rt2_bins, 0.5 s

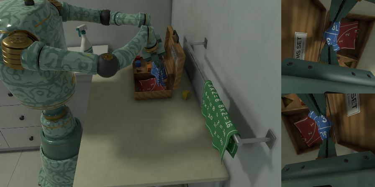R 591 24 181, 31 23 -92, 95 -1 32, 3. L 591 109 182, 30 -23 -92, -95 1 -32, 4. Base. Camera 439 -1035 805, 4 80 -60, 100 -7 -4

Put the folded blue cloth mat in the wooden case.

0 144 129 116 127 107 128 255 144 129 116 128 107 127 247 128 128 128
